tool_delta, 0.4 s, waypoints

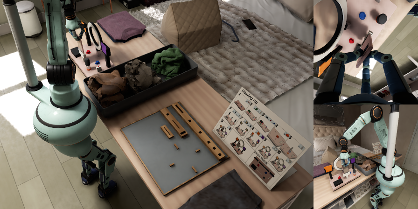R -503 1073 1549, 5 100 5, -83 6 -55, 4, tips 0 -14 147, 6 5 145, -6 5 144. Base. Camera 2098, 0 74 67, 100 1 0

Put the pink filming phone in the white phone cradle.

R500500500500500500518t500492499i511506500m491505501 B500500500
